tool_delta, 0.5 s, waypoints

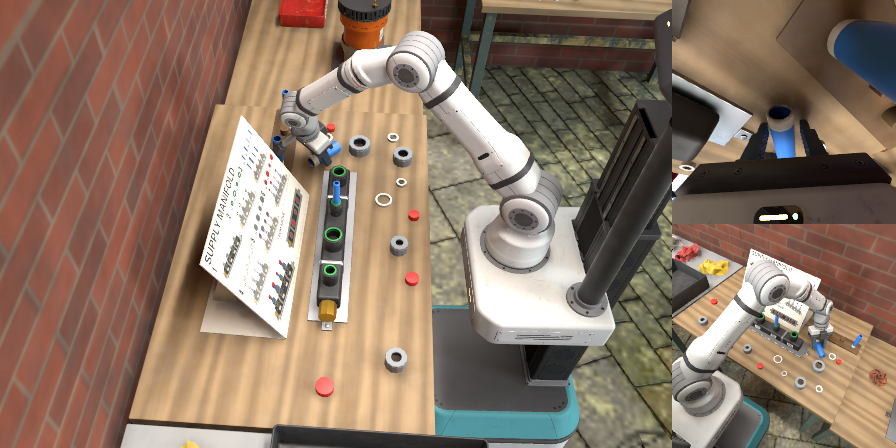R -32 1260 1249, 26 94 23, -67 0 74, 44. Base. Camera 1276, 1 78 63, 100 -1 0

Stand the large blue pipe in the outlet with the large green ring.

R484499494500546500500 B500500500
